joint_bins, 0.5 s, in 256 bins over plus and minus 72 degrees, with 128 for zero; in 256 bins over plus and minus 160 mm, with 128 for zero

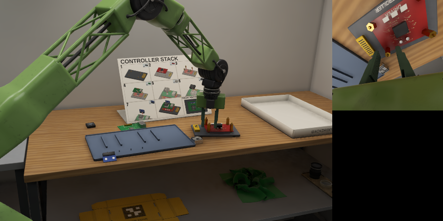R joints 12 50 81 0 49 143, 977 -193 859, 0 0 -100, 43 -90 -1, 40. Torso joints 580. Base. Camera -244 -797 1402, 78 52 -33, 56 -83 2

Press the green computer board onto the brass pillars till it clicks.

126 117 146 163 122 84 97 128 128 128 128
